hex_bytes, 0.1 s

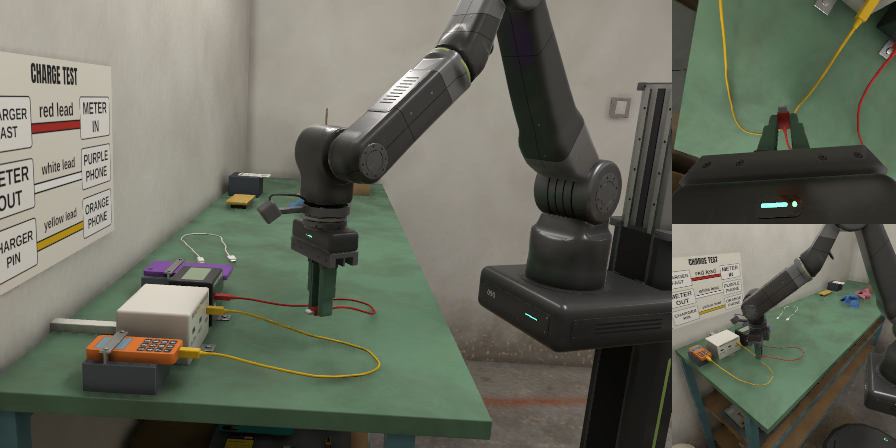R -5 298 827, 0 100 0, -54 0 84, 16. Base. Camera 368, 1 21 98, 100 -6 0

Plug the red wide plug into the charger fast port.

8FF8288037FE800990FFF800800800
